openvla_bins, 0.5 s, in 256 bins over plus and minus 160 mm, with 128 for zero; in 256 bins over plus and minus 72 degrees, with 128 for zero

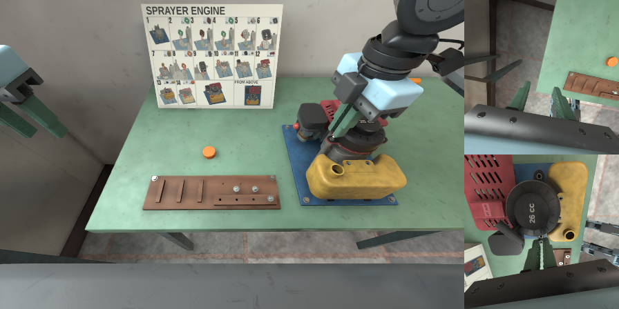R 213 -53 345, 0 58 81, 21 80 -57, 7. L -320 -42 288, 0 58 81, 100 1 0, 44. Base. Head 0 54. Camera 397, 0 -58 -81

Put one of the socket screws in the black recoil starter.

128 131 132 128 128 128 11 128 128 128 128 128 128 102 128 128 128 128 128
